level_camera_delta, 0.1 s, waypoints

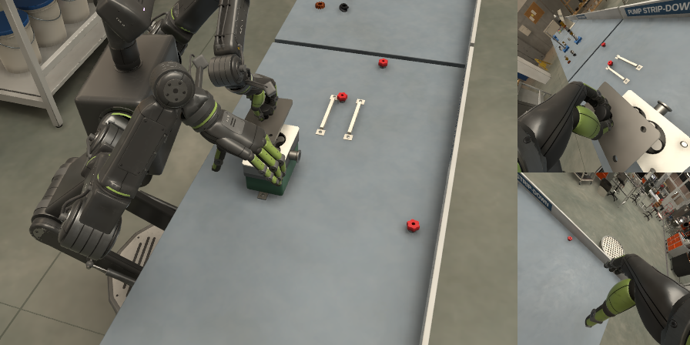R -70 737 729, 0 100 0, 99 0 -16, 96, tips 15 -12 123, 21 106 124, 4 106 125, -13 107 122, -28 104 102. L -47 921 1105, 1 100 2, -56 2 -83, 14, tips 16 -31 124, 24 -61 125, 5 -59 125, -9 -40 60, -20 -34 60. Base. Camera 1092, -5 72 70, 100 7 0

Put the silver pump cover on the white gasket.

R499500499500500500500 L499497500500501499486t502479492i498512496m500509496r500500500l501500500 B500500500
